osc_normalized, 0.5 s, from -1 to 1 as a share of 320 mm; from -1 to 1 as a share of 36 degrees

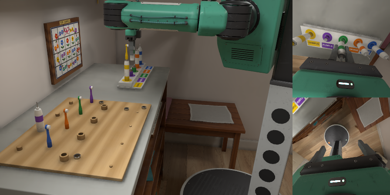R 302 -159 336, 0 0 -100, 0 -100 0, 110. L 620 50 137, 0 0 -100, 38 -92 0, 23. Base. Camera -154 1152 426, 49 -79 -38, -85 -53 2

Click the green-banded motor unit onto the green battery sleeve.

[0.000, 0.000, 0.000, 0.000, 0.000, 0.000, -1.00, -0.006, -0.041, -0.058, -0.004, 0.003, 0.000, 1.00, 0.000, 0.000, 0.000]
